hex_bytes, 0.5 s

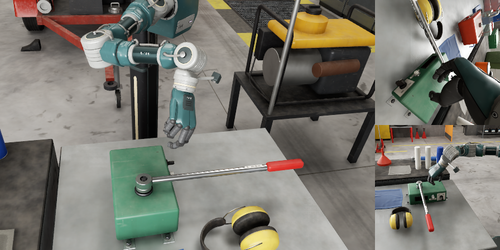R -6 584 744, -46 89 6, 36 24 -90, 28, tips 15 25 124, 24 69 125, 7 68 125, -10 40 66, -21 40 59. Camera 1660, 4 59 81, 100 -7 0

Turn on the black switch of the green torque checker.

AAF74E8D79C845265BB59800800800800800800800800800800800800800800800
